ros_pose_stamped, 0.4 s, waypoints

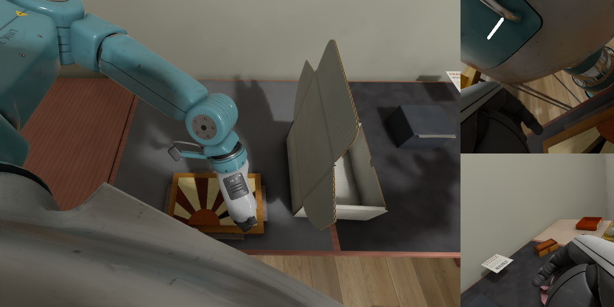R 520 -421 222, 58 58 -57, 71 -71 0, 24, tips 15 19 124, 15 74 125, 6 44 74. L 253 61 75, 10 -13 -99, 70 72 -2, 19, tips 15 -23 124, 15 -71 125, 7 -44 72. Base. Head 26 60. Camera 128 29 545, 45 22 -87, 44 -90 0
right_pose: {position: {x: 0.5199, y: -0.4212, z: 0.2218}, orientation: {x: -0.819, y: -0.339, z: -0.427, w: 0.177}}
right_gripper: {position: 0.0245}
right_thumb: {thumb_x: 0.0147, thumb_y: 0.0195, thumb_z: 0.1241}
right_index: {index_x: 0.0154, index_y: 0.0741, index_z: 0.1250}
right_middle: {middle_x: 0.0064, middle_y: 0.0439, middle_z: 0.0742}
left_pose: {position: {x: 0.2527, y: 0.0613, z: 0.0747}, orientation: {x: 0.374, y: 0.924, z: -0.041, w: 0.071}}
left_gripper: {position: 0.0195}
left_thumb: {thumb_x: 0.0146, thumb_y: -0.0229, thumb_z: 0.1240}
left_index: {index_x: 0.0154, index_y: -0.0712, index_z: 0.1251}
left_middle: {middle_x: 0.0066, middle_y: -0.0435, middle_z: 0.0725}
base: {forward: 0.0000, left: 0.0000, turn_left: 0.000}
head: {pan: 0.451, tilt: 1.051}

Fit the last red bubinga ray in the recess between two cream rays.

right_pose: {position: {x: 0.5199, y: -0.4211, z: 0.2219}, orientation: {x: -0.819, y: -0.339, z: -0.427, w: 0.177}}
right_gripper: {position: 0.0243}
right_thumb: {thumb_x: 0.0148, thumb_y: 0.0193, thumb_z: 0.1241}
right_index: {index_x: 0.0154, index_y: 0.0743, index_z: 0.1250}
right_middle: {middle_x: 0.0063, middle_y: 0.0440, middle_z: 0.0736}
left_pose: {position: {x: 0.2716, y: 0.0665, z: 0.1158}, orientation: {x: 0.201, y: 0.979, z: -0.022, w: 0.033}}
left_gripper: {position: 0.0197}
left_thumb: {thumb_x: 0.0146, thumb_y: -0.0226, thumb_z: 0.1240}
left_index: {index_x: 0.0153, index_y: -0.0712, index_z: 0.1250}
left_middle: {middle_x: 0.0066, middle_y: -0.0435, middle_z: 0.0738}
head: {pan: 0.450, tilt: 1.052}
